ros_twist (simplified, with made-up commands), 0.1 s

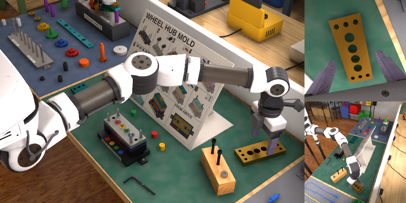R 883 -214 935, 0 -1 -100, -30 -95 1, 74. Base. Camera 56 -748 1861, 47 61 -64, 79 -61 0

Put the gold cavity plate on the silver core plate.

twist: {linear: {x: 0.005, y: 0.006, z: -0.066}, angular: {x: 0.03, y: -0.03, z: 0.05}}
gripper: {position: 0.074}
cmd_vel: {linear: {x: 0.000, y: 0.000}, angular: {z: 0.00}}
